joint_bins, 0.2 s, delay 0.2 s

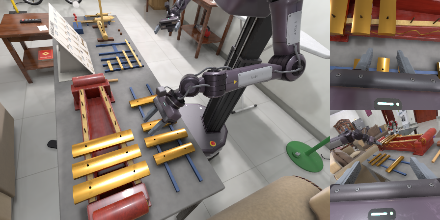R joints -27 67 -24 111 -10 44 -133, 334 -144 951, 34 94 -7, 88 -34 -33, 110. L joints -26 24 19 106 -24 -42 -138, 446 439 844, 61 18 -77, 29 -96 0, 53. Torso joints 810. Base. Camera 485 819 1345, -15 -66 -73, -99 10 11

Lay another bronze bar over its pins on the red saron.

128 128 128 128 128 128 128 255 104 121 127 138 140 139 118 122 128 128 128 128
